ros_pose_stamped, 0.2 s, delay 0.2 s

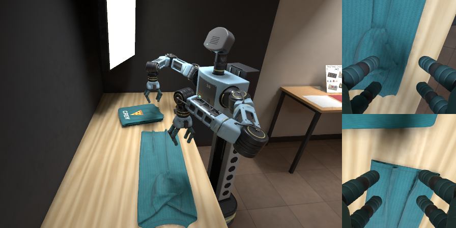R 361 -265 240, 0 0 -100, -100 0 0, 46, tips 18 -31 131, 19 31 131, -19 31 132, -19 -31 131. L 351 215 242, 0 1 -100, -100 0 0, 46, tips 19 31 131, 19 -31 131, -19 -31 131, -19 31 131. Base. Camera 656 878 778, -31 -82 -48, -94 33 4
right_pose: {position: {x: 0.3610, y: -0.2651, z: 0.2397}, orientation: {x: 0.706, y: -0.708, z: -0.003, w: 0.000}}
right_gripper: {position: 0.0457}
right_thumb: {thumb_x: 0.0185, thumb_y: -0.0308, thumb_z: 0.1314}
right_index: {index_x: 0.0186, index_y: 0.0310, index_z: 0.1313}
right_middle: {middle_x: -0.0186, middle_y: 0.0307, middle_z: 0.1316}
right_ring: {ring_x: -0.0186, ring_y: -0.0306, ring_z: 0.1314}
left_pose: {position: {x: 0.3515, y: 0.2153, z: 0.2421}, orientation: {x: -0.708, y: 0.706, z: 0.002, w: 0.002}}
left_gripper: {position: 0.0456}
left_thumb: {thumb_x: 0.0188, thumb_y: 0.0309, thumb_z: 0.1313}
left_index: {index_x: 0.0186, index_y: -0.0309, index_z: 0.1311}
left_middle: {middle_x: -0.0186, middle_y: -0.0308, middle_z: 0.1311}
left_ring: {ring_x: -0.0186, ring_y: 0.0310, ring_z: 0.1312}
base: {forward: 0.0000, left: 0.0000, turn_left: 0.000}

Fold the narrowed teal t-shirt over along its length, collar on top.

right_pose: {position: {x: 0.3620, y: -0.2595, z: 0.2414}, orientation: {x: 0.706, y: -0.708, z: -0.002, w: 0.002}}
right_gripper: {position: 0.0461}
right_thumb: {thumb_x: 0.0185, thumb_y: -0.0307, thumb_z: 0.1314}
right_index: {index_x: 0.0186, index_y: 0.0314, index_z: 0.1313}
right_middle: {middle_x: -0.0186, middle_y: 0.0306, middle_z: 0.1316}
right_ring: {ring_x: -0.0186, ring_y: -0.0309, ring_z: 0.1314}
left_pose: {position: {x: 0.3520, y: 0.2206, z: 0.2406}, orientation: {x: -0.708, y: 0.707, z: 0.000, w: 0.000}}
left_gripper: {position: 0.0460}
left_thumb: {thumb_x: 0.0188, thumb_y: 0.0308, thumb_z: 0.1313}
left_middle: {middle_x: -0.0186, middle_y: -0.0312, middle_z: 0.1312}
left_ring: {ring_x: -0.0186, ring_y: 0.0314, ring_z: 0.1313}
base: {forward: 0.0003, left: 0.0013, turn_left: -0.001}
